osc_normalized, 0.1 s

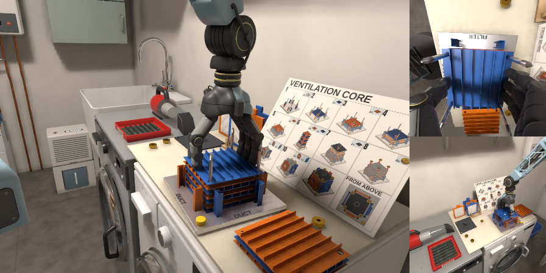R 581 -167 122, 0 0 -100, 90 -43 1, 114, tips 0 -70 177, 30 68 179, 0 68 178, -30 68 178. Base. Camera 92 -519 402, 71 60 -36, 65 -76 3

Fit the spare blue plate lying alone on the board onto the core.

[0.000, 0.000, 0.000, 0.000, 0.000, 0.000, -0.53, 0.000, -0.110, -0.010, 0.000, 0.063, -0.008, 0.000, 0.069, -0.002, 0.000, 0.066, -0.008, 0.000, 0.000, 0.000]
